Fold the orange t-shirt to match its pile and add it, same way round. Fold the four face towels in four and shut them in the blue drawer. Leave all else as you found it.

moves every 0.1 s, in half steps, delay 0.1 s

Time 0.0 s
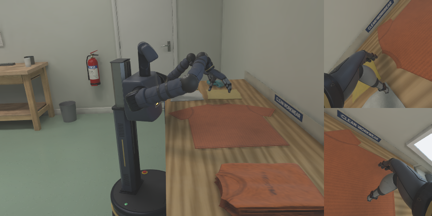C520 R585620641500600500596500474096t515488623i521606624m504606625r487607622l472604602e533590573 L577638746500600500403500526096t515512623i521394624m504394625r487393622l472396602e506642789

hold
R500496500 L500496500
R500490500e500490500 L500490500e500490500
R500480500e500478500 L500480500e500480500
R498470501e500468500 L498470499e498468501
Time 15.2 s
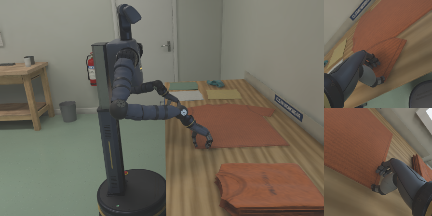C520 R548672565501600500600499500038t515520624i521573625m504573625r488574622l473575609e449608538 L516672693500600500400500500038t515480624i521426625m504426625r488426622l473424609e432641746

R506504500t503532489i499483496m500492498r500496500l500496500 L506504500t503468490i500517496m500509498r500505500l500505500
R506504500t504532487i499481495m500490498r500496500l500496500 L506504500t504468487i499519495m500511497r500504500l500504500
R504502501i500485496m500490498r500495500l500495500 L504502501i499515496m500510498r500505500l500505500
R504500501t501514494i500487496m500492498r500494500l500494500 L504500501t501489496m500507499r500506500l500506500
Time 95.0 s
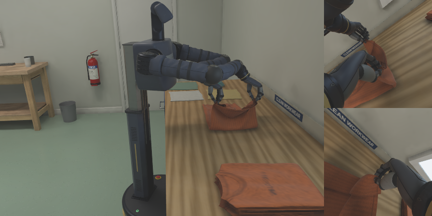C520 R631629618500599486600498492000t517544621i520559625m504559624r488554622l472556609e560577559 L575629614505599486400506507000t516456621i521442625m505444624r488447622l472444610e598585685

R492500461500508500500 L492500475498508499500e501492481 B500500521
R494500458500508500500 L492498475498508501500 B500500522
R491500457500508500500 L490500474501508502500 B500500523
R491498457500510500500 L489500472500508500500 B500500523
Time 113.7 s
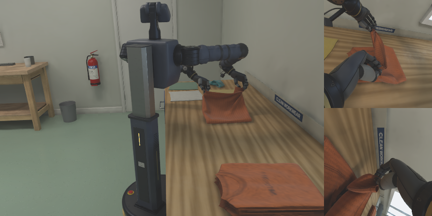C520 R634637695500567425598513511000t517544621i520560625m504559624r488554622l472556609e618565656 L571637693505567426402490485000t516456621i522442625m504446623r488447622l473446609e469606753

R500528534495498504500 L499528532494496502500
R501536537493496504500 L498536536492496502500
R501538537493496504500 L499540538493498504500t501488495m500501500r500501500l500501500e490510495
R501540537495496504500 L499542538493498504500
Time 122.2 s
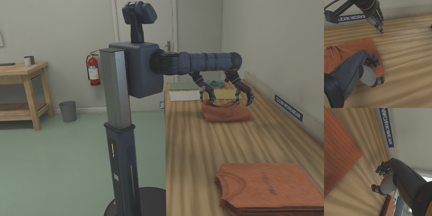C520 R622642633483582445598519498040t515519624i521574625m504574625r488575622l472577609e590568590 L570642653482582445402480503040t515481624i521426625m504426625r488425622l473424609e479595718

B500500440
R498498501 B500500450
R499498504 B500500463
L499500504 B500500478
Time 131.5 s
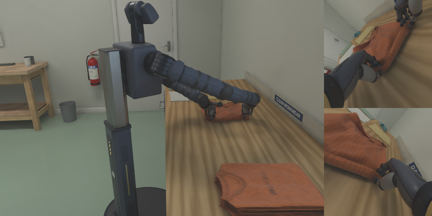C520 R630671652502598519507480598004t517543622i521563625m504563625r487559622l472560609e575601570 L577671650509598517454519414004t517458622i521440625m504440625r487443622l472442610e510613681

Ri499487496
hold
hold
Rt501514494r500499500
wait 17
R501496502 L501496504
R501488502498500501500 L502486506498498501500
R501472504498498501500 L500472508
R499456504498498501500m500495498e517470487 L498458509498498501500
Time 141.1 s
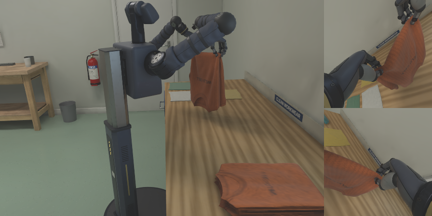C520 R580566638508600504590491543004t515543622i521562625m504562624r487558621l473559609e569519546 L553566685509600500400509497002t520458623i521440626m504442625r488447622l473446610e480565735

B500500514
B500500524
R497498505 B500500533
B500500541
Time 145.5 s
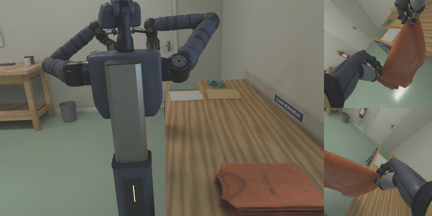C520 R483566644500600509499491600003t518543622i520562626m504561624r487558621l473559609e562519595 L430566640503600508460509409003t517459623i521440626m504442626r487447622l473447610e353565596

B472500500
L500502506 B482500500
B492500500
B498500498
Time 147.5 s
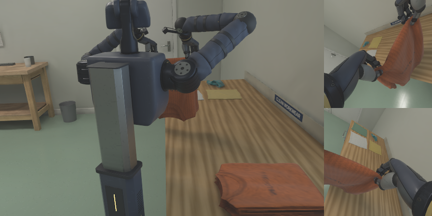C520 R539566609504600508544491589004t517543622i520562626m504562624r487558621l473559609e587519528 L489566629507600505423509437003t518459623i521440626m504442626r487447622l473447610e401565624

B500500420
B500500418
L501498498 B500500417
B500500416
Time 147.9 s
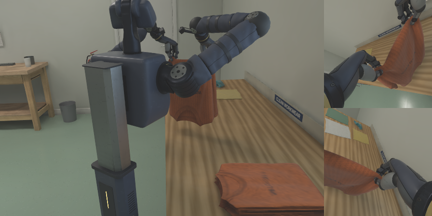C520 R561566588506600507564491576004t516543622i520562626m504562624r487558621l473559609e589519499 L518566620508600504410509457003t519459623i521440626m504442626r488447622l473447610e431565636

B500500415
B500500414
R499498498 B500500414
B500500415
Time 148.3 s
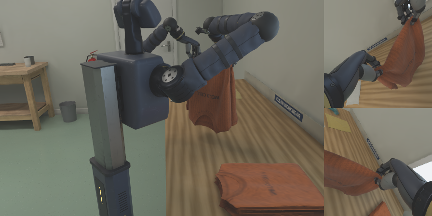C520 R579566561507600505582491557004t515543622i520562626m504562624r487558621l473559609e583519467 L546566602508600502402509481002t519459623i521440626m504442625r488447622l473447610e466565640

B500500416
B500500417
B500500419
B500500421
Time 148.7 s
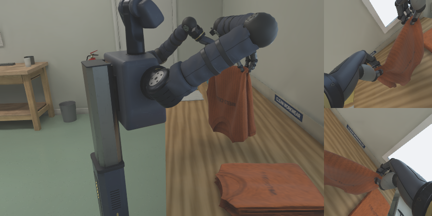C520 R589566530508600503594491534004t515543622i521562626m504562624r487558621l473559609e569519438 L568566579509600499401509507002t519459623i521440626m504442625r488448622l473447610e500565636

B500500423
B500500426
B500500430
R498500501 L499500502 B500500434
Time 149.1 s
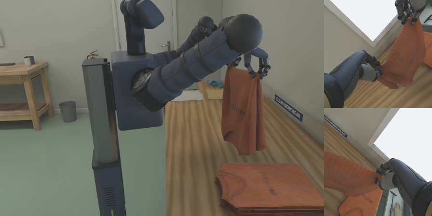C520 R591566500509600501599491511004t515543622i521562626m504562624r487558621l473559609e550519416 L582566553508600498405509530002t519459623i521440626m504442625r488448622l473447610e530565624

B500500437
B500500441
L498498501 B500500446
B500500451
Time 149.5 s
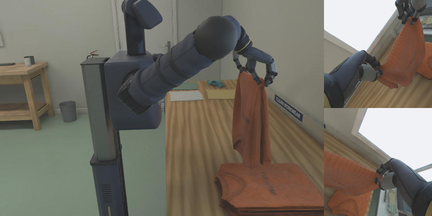C520 R588566476509600499599491492004t515543622i521562626m504562624r487558621l473559609e531519401 L589566529508600496413509548002t520459623i521440626m504442625r488448622l473447610e551565610

R499498502 B500500455
B500500460
L499500502 B500500466
B500500472
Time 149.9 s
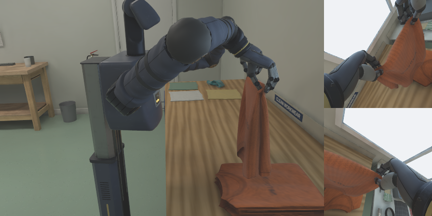C520 R582566459509600498597491478004t514543622i521562626m504562624r487558621l473559609e516519393 L591566512507600495420509559002t520459623i521440626m504442625r488448622l473447610e565565596

R501500502t503514494 B500500477
B500500483
R501500502 L501500504 B500500489
B500500495
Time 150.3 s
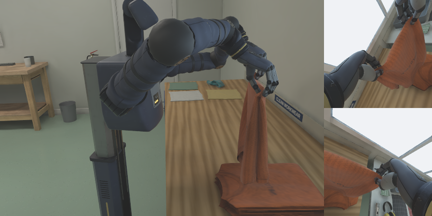C520 R579566451509600498595491471004t514543622i521562626m504562624r487558621l473559609e508519390 L591566503507600494425509565002t520459623i521440626m504443625r488448622l473447610e571565589

L499498502
hold
hold
hold
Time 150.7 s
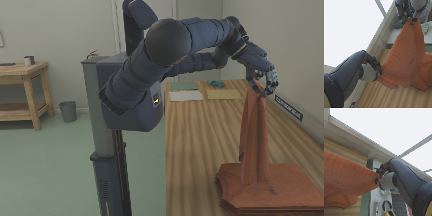C520 R578566450509600497595491470004t514543622i521562625m504562624r487558621l473559609e507519389 L591566502507600494425509566002t520458623i521440626m504443625r488448622l473447610e572565588

hold
hold
hold
hold
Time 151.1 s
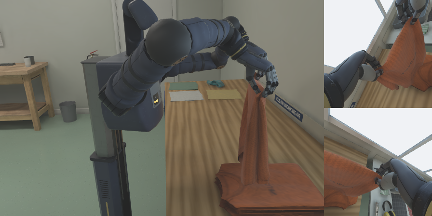C520 R578566450509600497595491471004t514543622i521562625m504562624r487558621l473559609e507519389 L591566502507600494425509566002t520458623i521440626m504443625r488448622l473447610e572565588

hold
hold
hold
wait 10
R493500498 L493500498
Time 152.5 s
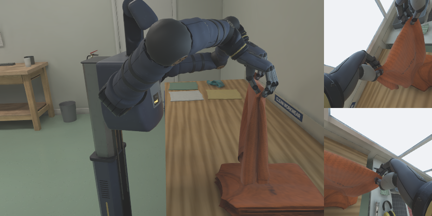C520 R578566450509600497595491471004t514543622i521562625m504562624r487558621l473559609e507519389 L591566502507600494425509566002t520458623i521440626m504443625r488448622l473447610e572565589

R488498495501498502500 L486498496501498502500
R478496490501496504500 L475498493503496503500
R468496485502496506500 L466498490503496503500
R461498482502494506500 L457498488503496503500
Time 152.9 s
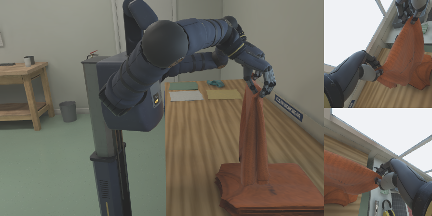C520 R575566449507600498596493472004t514543622i521562625m504562624r487558621l473559609e505520388 L587566501505600496424507564002t520459623i521440626m504443625r488448622l473447610e572564587

R459498483502494508500i500487496 L452496487506496505500e505468482
R458498485502494508500 L454496487506494505500e502456487
R461498487502494508500r500499500 L455498489504494505500e499454490
R461498487500494508500t503515494 L455500489504494505500e498454492
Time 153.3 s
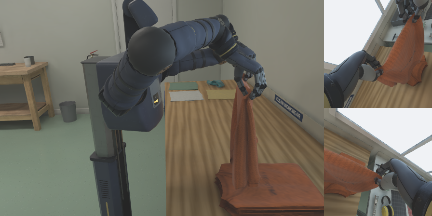C520 R566566445502600500597498477004t515543622i521561626m504562624r487558621l473559609e499522382 L577566498502600499421502561002t520459623i521440626m504443625r488448622l473447610e573558584

R461498487500494508500m500494499 L455498490504494505500e496452493
R459500489502492508500 L455498490504494507500e495452489
R460500491502492508500m500494498r501498500l500499500 L455498490504494507500e498462486
R457504490501494510500t503516493i499487495 L453500491504496505500e497464482
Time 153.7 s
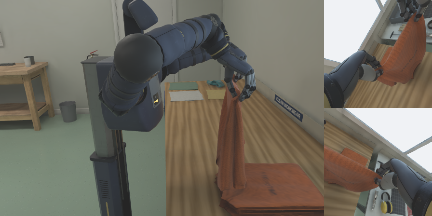C520 R557566442496600501598504482004t515542622i521561626m504562625r487558622l473559609e492525378 L567566496498600501418497558002t520459623i521440626m504443625r488448622l473447610e572547582

R457510490502496512500 L454502493506496507500e495460483
R458516492502496512500r500499500 L452506494507496508500e496464478
R461522495502496512500 L448510493505496509500e496468478
R472526496501496510500 L450516494505496509500e492466480
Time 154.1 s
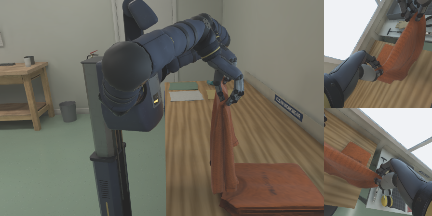C520 R548569440488599502598512486004t515542622i521561625m504561625r488556622l473558609e487528375 L556567494493600505417491555002t520459623i521440626m504443625r488448622l473447610e572539577

R482530497501496510500 L457522494507496508500e494472481
R491536498502498508500 L469524495505496509500
R496542501502500508500 L480528498505496509500
R498546501500500506500 L492538500504498507500
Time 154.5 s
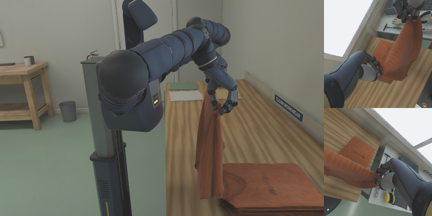C520 R544576440481598503597519488004t515542623i521560625m504561625r488556622l473558609e486531373 L548572493486599509416484551002t520459623i521440626m504443625r488448622l473447610e571534573

R500544500500500506500 L496546501504500505500
R506538500e508506498 L498548501504500505500
R513530500 L500546500502500506500
R525524499 L508538500501500504500
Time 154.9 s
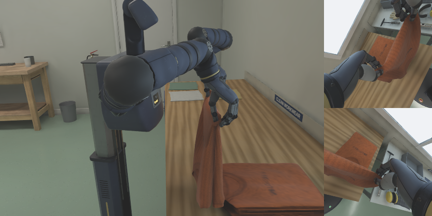C520 R544585440478597503597522488004t515542623i521560625m504561625r488556622l473558609e488534372 L547582493482598511416478550002t520459623i521440626m504443625r488448622l473447610e573539571

R537520499 L521530500
R544520499 L535526498
R548520498 L546524499
R545520497 L550522500
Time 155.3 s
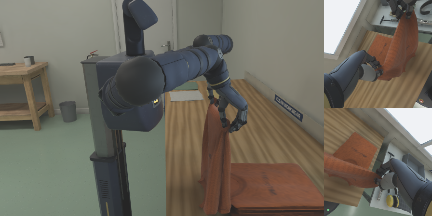C520 R553590440478597503597522488004t515542623i521560625m504561625r488556622l473558609e493535373 L552588493480597512417477550002t520459623i521441626m504443625r488448622l473447610e574544573

R541520498 L549520498
R537522499 L545522497
R535524498e524504510 L539526499
R535524498e522502510 L539526499
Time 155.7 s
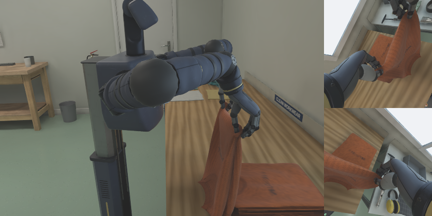C520 R562595439478597503597523488004t515542623i521560625m504561625r488556622l473558609e499536375 L563594493480597512417477550002t520459623i521441626m504443625r488448622l473447610e574550577

R535524498 L539526499
R534524500 L537526499
R533524498 L537526499e501528504
R535526498 L537528499
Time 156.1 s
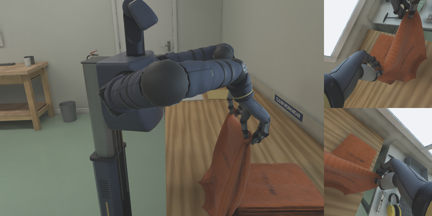C520 R569600439478597503597522488004t515542623i521560625m504561625r488556622l473558609e505538377 L571599492480597512417477550002t520459623i521441626m504443625r488448622l473447610e574555579

R535526498 L537528499
R533526498 L537528499
R533526498 L535528498
R531524499 L533526498
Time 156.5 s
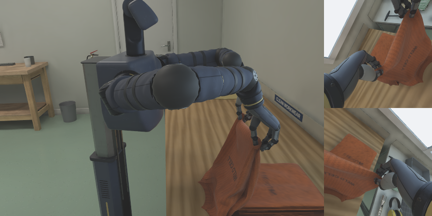C520 R577606439478597503597523488004t515542623i521560625m504561625r488556622l473558609e510540380 L579606492480597512417477550002t520459623i521441626m504443625r488448622l473447610e575560580

R527522498 L529524498
R518516499 L521518500
R511510501 L512512498
L504504501
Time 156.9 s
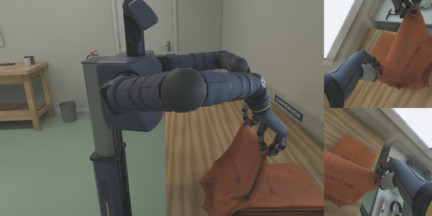C520 R582611438478597503597523488004t515542623i521560625m504561625r488556622l473558609e514543381 L585610492480597512417477550002t520459623i521441626m504443625r488448622l473447610e575563580

R500500500 L500500500
hold
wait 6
R504502499 L504504501
R510508499 L508508500
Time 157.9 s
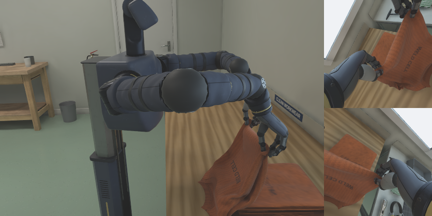C520 R583611438478598503597522488004t515542623i521560625m504561625r488556622l473558609e515543382 L585611492481597512416477550002t520459623i521441626m504443625r488448622l473447610e575564580

R518516499501500502500e513500509 L516514497
R524522497 L524520497
R528526496 L530526497501500502500
R530528495 L532530497
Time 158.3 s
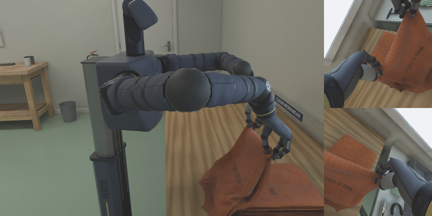C520 R586614438477597503597523488004t515542623i521560625m504561625r488556622l473558609e517544383 L589614491481597512417477550002t520459623i521441626m504443625r488448622l473447610e575565579

R532528497500500500500 L532530495
R532530497501500502500 L532528497
R534528496 L532528497501500502500
R534528496 L532528497
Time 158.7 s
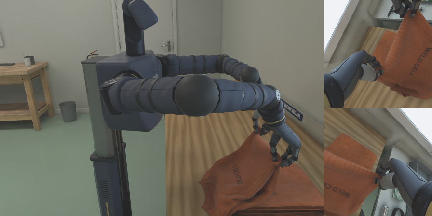C520 R593620437476597503596524488004t515542623i521560625m504561625r488556622l473558609e522547386 L596620490479597512417476550002t520459623i521441626m504443625r488448622l473447610e575569578

R532528497500500500500 L532528497
R532528497 L532530497502500499500e502506491
R533528498500500500500 L532528497
R533528498 L532526497500500500500
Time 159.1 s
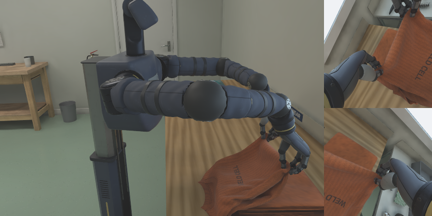C520 R600627436475597503596525488004t515542623i521560625m504561625r488556622l473558609e527552390 L603627490478597513417475550002t520459623i521441626m504443625r488448622l473447610e576571575

R532528497501500502500 L533528498
R534526496e521514523 L533528498501500502500
R535526498 L535528498
R533528498 L535526498
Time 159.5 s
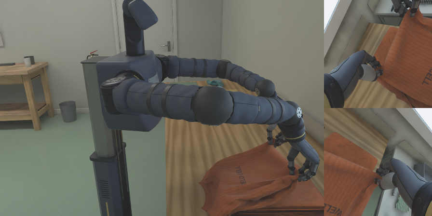C520 R608633436474596504596526488004t515542623i521560625m504561625r488556622l473558609e532556394 L610633489477596513417474550002t520459623i521441626m504443625r488448622l473447610e576574572

R533528498501500502500 L533528498500500500500
R535526498 L532528497
R535526498 L535526498502500501500
R533528498498500501500 L535526498
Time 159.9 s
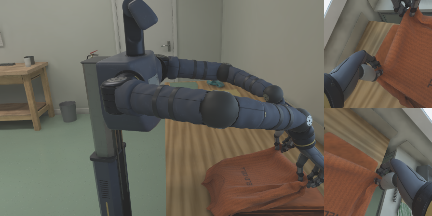C520 R615639435473596504595527488004t515542623i521560625m504561625r488556622l473558609e537561400 L618639489477596514418473550002t520459623i521441626m504443625r488448622l473447610e576577568

R535526498 L535526498
R535526498501500502500 L533526498500500500500
R531524499 L531524499
R527522498 L527522498500500500500
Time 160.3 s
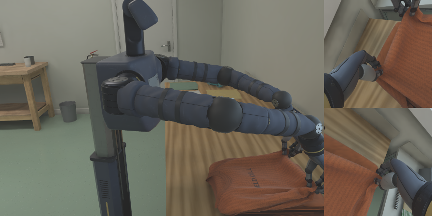C520 R623645435471596504595529489004t515542623i521560625m504561625r488556622l473558609e541568408 L626645488476596515418471549002t520459623i521441626m504443625r488448622l473447610e576580562

R520514498 L520516498
R512510498 L513508500500500500500
R506504500 L506502500
hold
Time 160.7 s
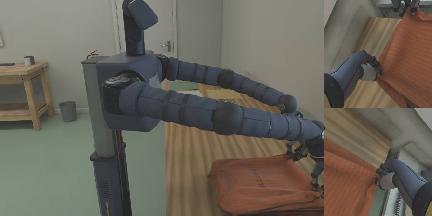C520 R627649435471596504595529489004t515542623i521560625m504561625r488556622l473558609e544572414 L630649488475596515418471549002t520459623i521441626m504443625r488448622l473447610e576582558

L500500500
hold
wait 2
R504500501 L502502501
R509502502 L508504500
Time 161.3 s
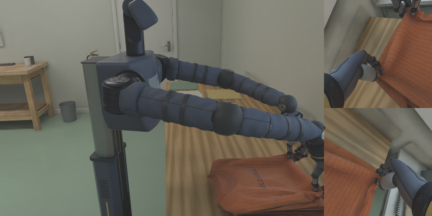C520 R628649435472596504595529489004t515542623i521560625m504561625r488556622l473558609e544573414 L631649488475596515418471549002t520459623i521441626m504443625r488448622l473447610e576582558

R513506502499500498500 L515506500499500498500
R519510501499502496500 L520510502499500496500
R523514501499500496500 L522514504497500497500
R524516503500500494500 L524516503497500497500
